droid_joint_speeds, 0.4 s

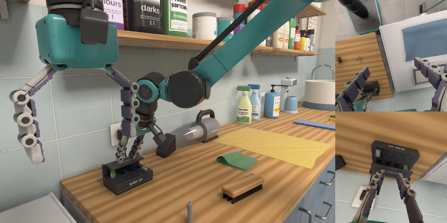R joints -23 64 131 -14 61 27, 778 85 93, 52 0 -86, 0 100 0, 35. L joints 17 20 126 0 90 -17, 498 319 257, 0 0 -100, 0 100 0, 116. Torso joints 288. Camera 216 438 362, 71 -67 -20, -69 -72 -2

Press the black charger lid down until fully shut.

[-0.06, -0.53, -0.06, -0.03, 0.02, 0.07, 0.06, 0.00, -0.01, 0.00, 0.00, 0.00, 0.00, 0.00, 0.001]
